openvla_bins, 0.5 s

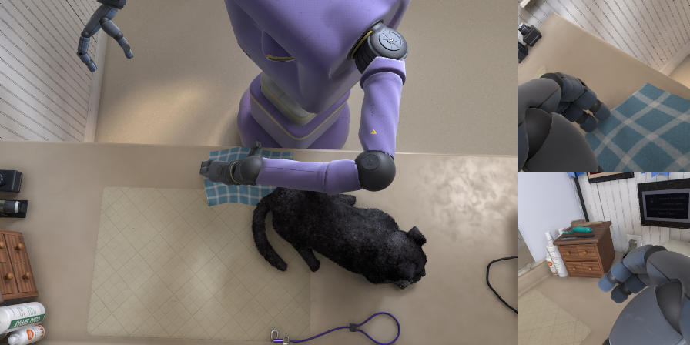R -342 -261 953, 29 86 43, -93 35 -8, 70, tips 17 -3 105, 26 83 106, 7 83 106. L -107 3 1204, -1 22 97, 99 15 -3, 65, tips 17 0 105, 26 -81 106, 7 -81 106. Camera 1199, 0 -23 -97

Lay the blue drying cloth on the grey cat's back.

128 128 128 128 128 128 218 128 128 128 128 128 128 128 128 128 128 131 143 128 128 128 202 128 128 128 128 128 128 128 128 128
